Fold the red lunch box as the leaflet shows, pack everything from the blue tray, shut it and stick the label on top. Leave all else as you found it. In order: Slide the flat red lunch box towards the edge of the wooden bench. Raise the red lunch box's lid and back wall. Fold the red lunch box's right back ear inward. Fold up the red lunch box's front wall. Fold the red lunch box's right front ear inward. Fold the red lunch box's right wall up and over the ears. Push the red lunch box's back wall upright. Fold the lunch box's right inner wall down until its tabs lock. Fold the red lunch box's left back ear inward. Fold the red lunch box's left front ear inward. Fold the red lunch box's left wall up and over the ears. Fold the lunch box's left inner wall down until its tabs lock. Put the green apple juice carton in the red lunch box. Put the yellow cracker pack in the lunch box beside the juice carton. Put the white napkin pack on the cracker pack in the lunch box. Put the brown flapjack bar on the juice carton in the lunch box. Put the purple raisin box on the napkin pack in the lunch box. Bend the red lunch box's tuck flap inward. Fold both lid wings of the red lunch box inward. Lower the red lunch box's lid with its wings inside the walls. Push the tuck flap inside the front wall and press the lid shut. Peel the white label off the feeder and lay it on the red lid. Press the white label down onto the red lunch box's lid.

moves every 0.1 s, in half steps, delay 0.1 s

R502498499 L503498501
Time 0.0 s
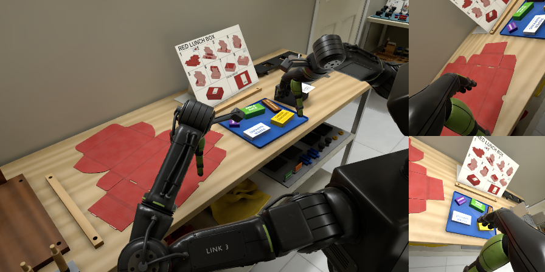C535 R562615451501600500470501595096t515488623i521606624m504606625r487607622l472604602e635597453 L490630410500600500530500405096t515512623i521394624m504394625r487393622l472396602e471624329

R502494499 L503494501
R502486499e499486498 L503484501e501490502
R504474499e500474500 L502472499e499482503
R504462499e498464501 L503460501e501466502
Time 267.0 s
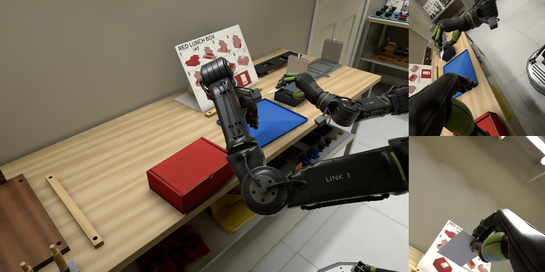C535 R562617481435541564471409529000t515543623i521555624m504555624r488552621l473554609e669630480 L524622428495600495430493429096t515512623i521395625m504394625r488393622l472396603e529608355

B501530500
B501538501
B501545501
B501551501
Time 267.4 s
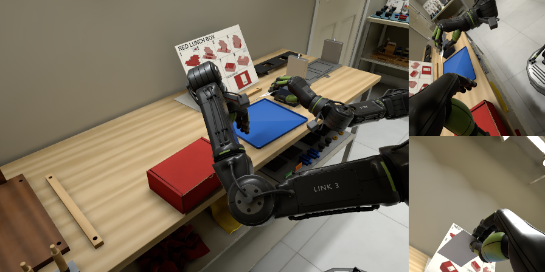C535 R553617473435541564471409529000t515543623i521555624m504555624r488552621l473554609e659630472 L515622420495600495430493429096t515512623i521395625m504394625r488393622l472396603e520608347

B501555500
B501558500
B501560501
B502562501
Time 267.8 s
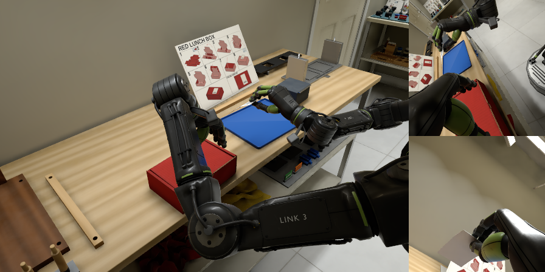C535 R533617455435541564471409529000t515543623i521555624m504555624r488552621l473554609e636630452 L495622402495600495430493429096t515512623i521395625m504394625r488393622l472396603e497608326

B502560501
B501557501
B501554501
B501549500
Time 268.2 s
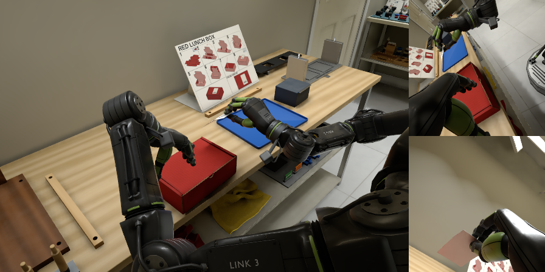C535 R514617439435541563470409528000t515543623i521555624m504555624r488552621l473554609e621630439 L476622386495600495430493429096t515512623i521395625m504394625r488393622l472396603e482608313

B501543500
B501536500
B501528501
B500519501
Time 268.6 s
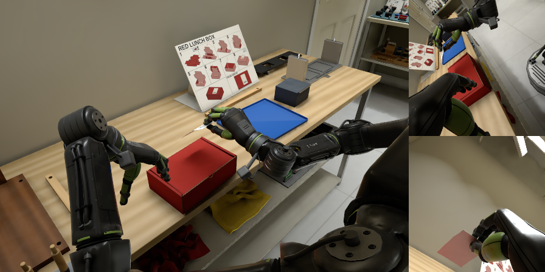C535 R499617426435541564470409528000t515543623i521555624m504555624r488552621l473554609e605630425 L461622372495600495430493429096t515512623i521395625m504394625r488393622l472396603e466608299

B500510500
hold
hold
hold
